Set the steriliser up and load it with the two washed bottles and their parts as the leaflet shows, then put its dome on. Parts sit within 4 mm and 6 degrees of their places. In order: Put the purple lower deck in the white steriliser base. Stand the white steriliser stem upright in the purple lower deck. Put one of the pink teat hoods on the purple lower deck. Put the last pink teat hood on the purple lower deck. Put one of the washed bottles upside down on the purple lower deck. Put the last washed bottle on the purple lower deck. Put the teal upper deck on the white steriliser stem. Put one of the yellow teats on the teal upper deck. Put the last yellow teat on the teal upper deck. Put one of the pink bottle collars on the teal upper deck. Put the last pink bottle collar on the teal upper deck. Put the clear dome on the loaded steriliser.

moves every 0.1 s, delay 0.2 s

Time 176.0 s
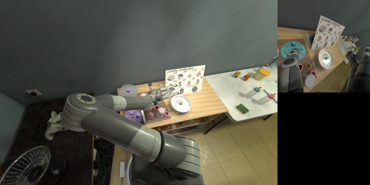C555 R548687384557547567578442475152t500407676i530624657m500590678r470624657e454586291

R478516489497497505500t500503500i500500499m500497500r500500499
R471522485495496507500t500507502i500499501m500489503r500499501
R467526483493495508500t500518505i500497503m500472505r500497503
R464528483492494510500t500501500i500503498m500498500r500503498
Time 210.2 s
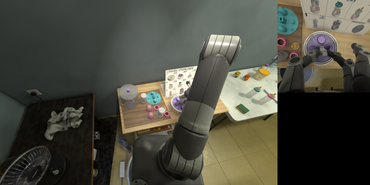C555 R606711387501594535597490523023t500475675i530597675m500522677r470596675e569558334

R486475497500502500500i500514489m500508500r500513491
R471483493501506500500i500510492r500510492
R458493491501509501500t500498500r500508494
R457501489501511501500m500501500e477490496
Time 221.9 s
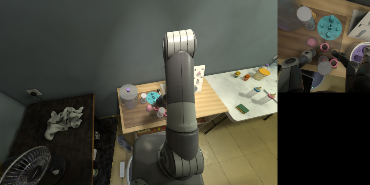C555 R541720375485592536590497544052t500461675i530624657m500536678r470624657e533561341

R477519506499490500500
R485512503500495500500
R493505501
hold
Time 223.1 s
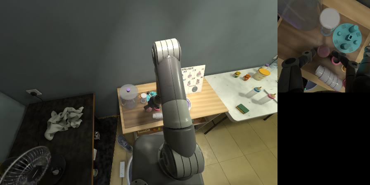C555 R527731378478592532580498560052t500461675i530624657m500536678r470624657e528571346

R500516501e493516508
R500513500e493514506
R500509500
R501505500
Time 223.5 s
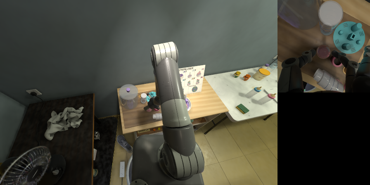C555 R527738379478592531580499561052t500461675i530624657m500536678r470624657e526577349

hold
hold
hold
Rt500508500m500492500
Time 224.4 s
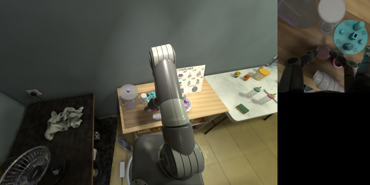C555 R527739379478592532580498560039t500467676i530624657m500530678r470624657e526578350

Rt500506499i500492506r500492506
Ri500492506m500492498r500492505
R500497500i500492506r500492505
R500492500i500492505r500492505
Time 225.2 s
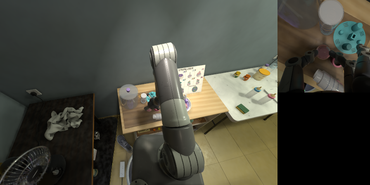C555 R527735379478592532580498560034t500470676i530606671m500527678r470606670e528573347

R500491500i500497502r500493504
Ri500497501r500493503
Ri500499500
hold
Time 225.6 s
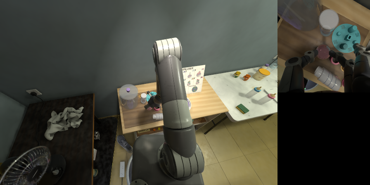C555 R527729379478592532580498560034t500470676i530599675m500527678r470598675e529568345

Ri500497501
R503498503500501499500
R508496508501503499500
R516492515502505499500e502496498
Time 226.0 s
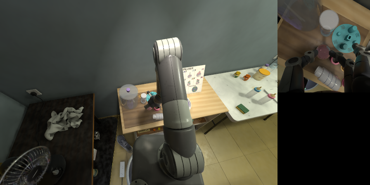C555 R528729379479592532580498560034t500470676i530596676m500527678r470594676e529568345

R525488521503508498500e504494497
R532485526504510497500e508492496
R536483528505511497500e511492495
R539482527505512497500e511492495
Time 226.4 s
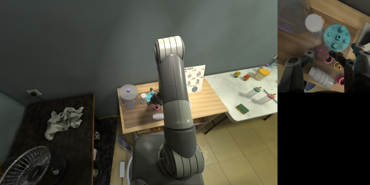C555 R540723390486591539587492549034t500470676i530595676m500527678r470594676e531566344

R540482525504512497500e511492496
R541482524503511497500e512493496
R543483522503511497500e514494496
R545484519503512498500e516495497
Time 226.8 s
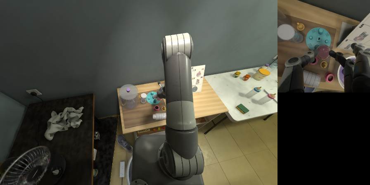C555 R556716400496589545593487534034t500470676i530595676m500527678r470594676e538562342

R546485516502512498500e519496497
R547488513501512499500e523497497
R548491510501512500500
R550496504500513501500
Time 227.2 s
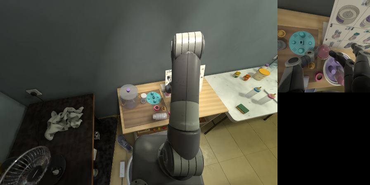C555 R579710408508588547598484514034t500470676i530595676m500527678r470594676e547560340

R549504497498514503500
R543513490497513506500
R532522485497511508500
R520522484497509508500
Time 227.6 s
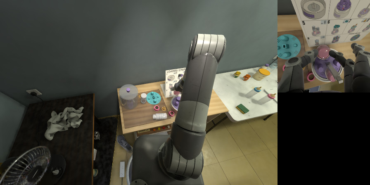C555 R597712406511590543599489496034t500470676i530595676m500527678r470594676e567562337

R509517487498506506500
R503509493499503503500
R499505497
R499501500500500501500
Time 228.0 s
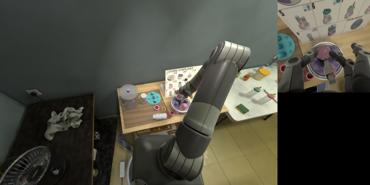C555 R603720401507592539599498486034t500470676i530595676m500527678r470594676e582567334

hold
hold
hold
R499505500
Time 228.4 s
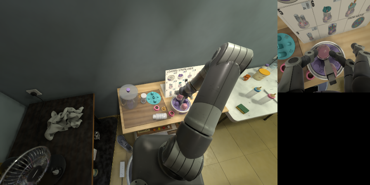C555 R603720401507592539599499487034t500470676i530595676m500527678r470594676e583567334

R500510499499500500500
R501513499
R501513500e492510511
R500511501e490509511
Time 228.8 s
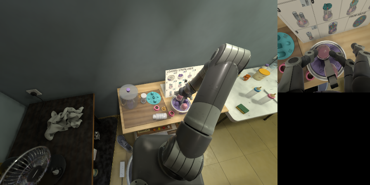C555 R603724400506592538599499487034t500470676i530595676m500527678r470594676e584570336

R499509500e493507508
Re496503504
hold
hold
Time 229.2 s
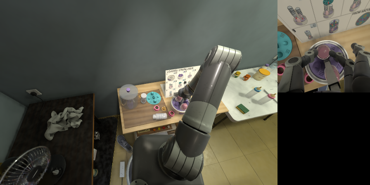C555 R603727400506592538599499487034t500470676i530595676m500527678r470594676e581573339

hold
hold
Rt500504499m500494499
R500499500t500501500m500498500
Rt500499500m500501500
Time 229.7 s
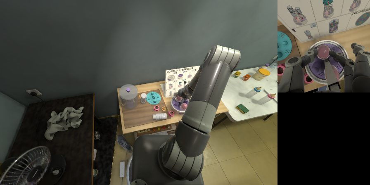C555 R603727400507592538599498487034t500470676i530595676m500527678r470594676e581573339

Rt500498500m500502500
Rt500496500m500503500
Rm500503500
Ri500510495m500503500r500510495
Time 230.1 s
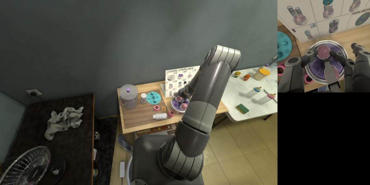C555 R603727400507592538599498487038t500468676i530595676m500529678r470594676e581573339

R500497500t500496500i500517491m500505500r500520489
R500490500t500488500i500517490m500513500
R500483498500501501500t500487500i500516489m500513500r500514491
R501480492498504502500i500514490r500511492
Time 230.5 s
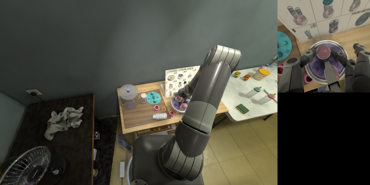C555 R603726400507592538599498487047t500464676i530607670m500534678r470608669e581571337

R502480488496506504500i500510492r500510493
R502482483494509506500t500498500i500506495e543492461
R502484477493512508500r500503498e538494462
R495491474492513510500r500501499e530498469
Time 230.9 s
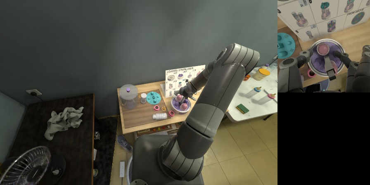C555 R603718396506594534598501479069t500453676i530622659m500545678r470623658e594565325

R489498474492513510500e521501479
R486503476492513510500e516504486
R486506479492514510500e514506491
R485507480491514509500e513509494
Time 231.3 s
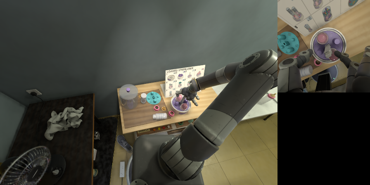C555 R601715385499597522591511460070t500453676i530625657m500545678r470624657e602565316

R485508482491513509500e512510495
R485508482492513509500
R485508483492513509500
R485509483492514509500
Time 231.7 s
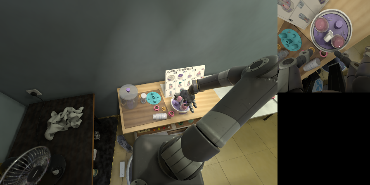C555 R594718377489599511578516440070t500453676i530625657m500545678r470624657e607568314

R484509485492514510500
R483509485492513510500
R484509486492513509500
R483510486492514509500
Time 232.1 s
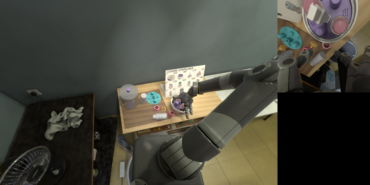C555 R587722369476597503561517423070t500453676i530625657m500545678r470624657e611573312

R482511488492514509500
R481512488492513509500e512520498
R480512489492513509500e512521498
R478513491492513509500e511522499
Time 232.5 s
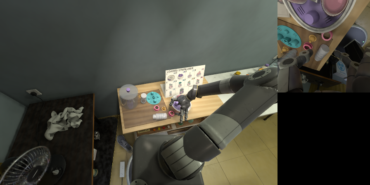C555 R579726363464593498541514410070t500453676i530625657m500545678r470624657e616580312

R475514494492514509500
R474515494492513509500
R475515494493512508500
R480512496495509506500
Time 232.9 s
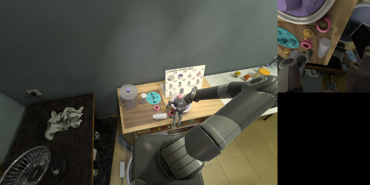C555 R568732359451587495520506402070t500453676i530625657m500545678r470624657e620590313

R485509497497506504500
R491505499
R497502499500501501500
hold
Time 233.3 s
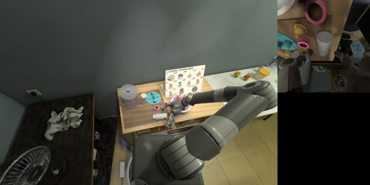C555 R559737358443582496507500400070t500453676i530625657m500545678r470624657e621596314

hold
R500501500
R501506500
R502512500
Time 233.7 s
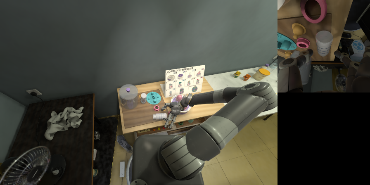C555 R559737358443582496507500400070t500453676i530625657m500545678r470624657e621597313

R502518500e502517503
R501520500e502519503
R500517500e501515503
R500512500e500511503
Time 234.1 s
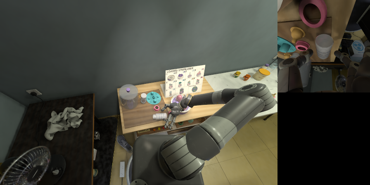C555 R560743358443582496507500400070t500453676i530625657m500545678r470624657e622603314

R500506500e500504501
Re500501500
hold
hold
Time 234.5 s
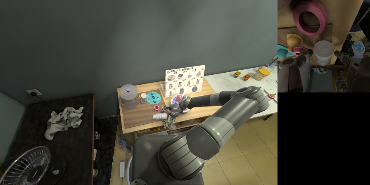C555 R560748358443582496507500400070t500453676i530625657m500545678r470624657e622606315

Rt500509500m500491500
Rt500503499m500495499
Rt500511498i500496504m500483497r500497503
Rt500505500i500500499m500495500r500500499
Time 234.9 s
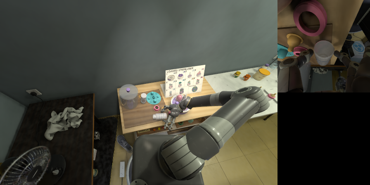C555 R560748358443582496507500400060t500457676i530625657m500540678r470624657e622606315

Rt500500501i500501499m500500501r500501499
Rt500509499i500498501m500486497r500498501
Rt500519495i500494505m500470491r500493506
Rt500525493i500492506m500463487
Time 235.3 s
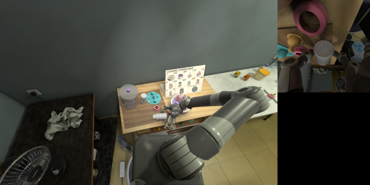C555 R560747358443582496507500400054t500459676i530624658m500536678r470624658e622606315

R500497500i500492506m500466488r500492506
R500491500i500492506m500465488r500492506
R500484500t500523494i500492505m500467489r500492505
R500479500t500522495i500492505m500468490r500492505
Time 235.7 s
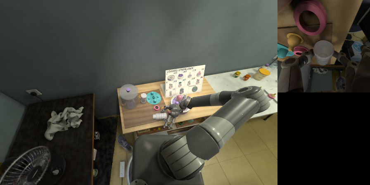C555 R560746358443582496507500400052t500460675i530614665m500535677r470614666e622604315

R500479500t500521495i500492505m500469490r500492505
R500483500i500492504r500492505
R500490500499500500500t500520495i500492504m500470491r500492505e501494496
R500496500i500493504r500493504e501499498
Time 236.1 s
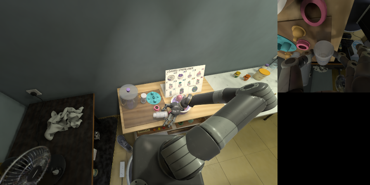C555 R560737358443582496507500400052t500461675i530602672m500535678r470602673e621596313

Rm500471491
Rt500519495i500495503r500498501
hold
R500499502502500500500
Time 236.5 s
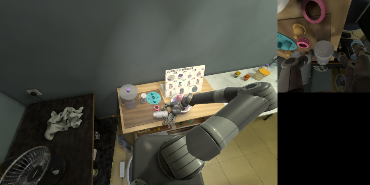C555 R560736358443582496507500400052t500461675i530597675m500535678r470597676e622596313

R500497506504499498500
R499493511507498496500
R498490517511498494500
R498488521514498492500
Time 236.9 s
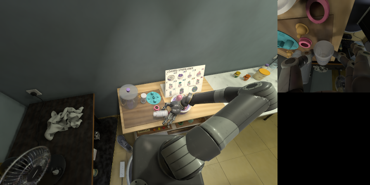C555 R560735361446584500508506401052t500461675i530594676m500535678r470597676e621594313

R499486524515498491500
R499485525516499490500
R500485525516500490500
R501486524515500489500
